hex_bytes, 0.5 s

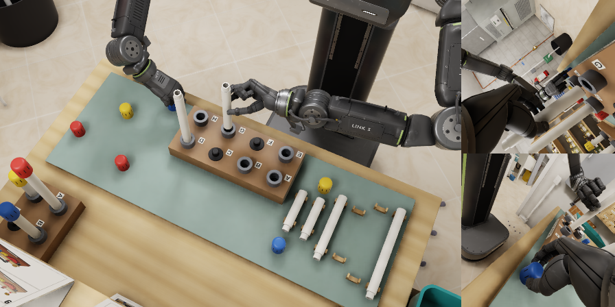R -188 1110 739, 0 100 0, 92 0 -39, 23, tips 13 20 104, 20 56 106, 5 57 105, -9 35 47, -18 35 42. L -29 977 630, -93 12 -34, 34 0 -94, 17, tips 13 -25 105, 20 -54 106, 5 -55 105, -8 -36 48, -18 -35 43. Base. Camera 1155, -2 89 46, 100 3 0

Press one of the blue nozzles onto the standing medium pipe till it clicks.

800800800800800800E4E8008008007F67F67F480E8068097FC8107FC8008008008157F78178047FB7E4FA1800800800800800800800800800800800800800800800800800800
